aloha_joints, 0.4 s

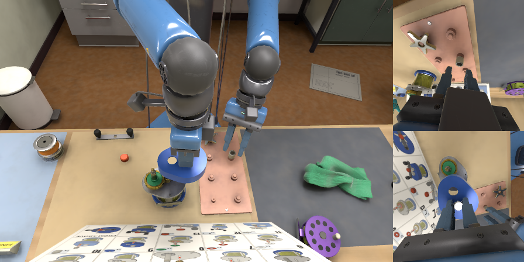R joints -32 29 63 0 -93 -60, 528 66 166, 0 0 -100, -100 -4 0, 20. L joints -2 -16 96 8 -54 162, 423 179 62, 44 -13 -89, 29 96 0, 30. Torso joints 845. Base. Camera 797 94 600, -61 -3 -79, -10 99 4
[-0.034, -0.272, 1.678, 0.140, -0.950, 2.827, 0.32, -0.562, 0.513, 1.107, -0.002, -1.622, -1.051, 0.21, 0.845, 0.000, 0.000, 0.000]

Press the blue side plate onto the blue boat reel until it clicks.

[-0.035, -0.272, 1.679, 0.139, -0.952, 2.829, 0.32, -0.546, 0.505, 1.121, -0.001, -1.626, -1.067, 0.15, 0.845, 0.000, 0.000, 0.000]
